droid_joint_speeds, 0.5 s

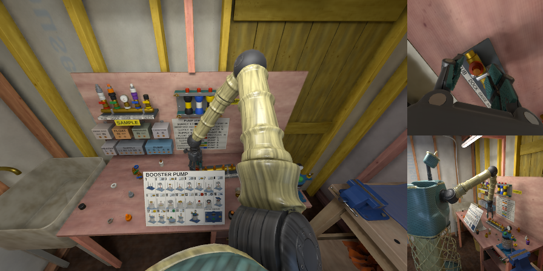R joints 136 46 -6 113 -69 -29 27, 572 -524 89, -1 0 -100, 0 -100 0, 56. Torso joints 757. Base. Head -49 35. Camera 107 -69 822, 53 -62 -58, -76 -65 0

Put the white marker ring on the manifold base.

[-0.16, -0.25, 0.39, -0.11, 0.20, -0.14, 0.15, 0.50, 0.001, 0.000, 0.000, 0.002, 0.00, 0.00]
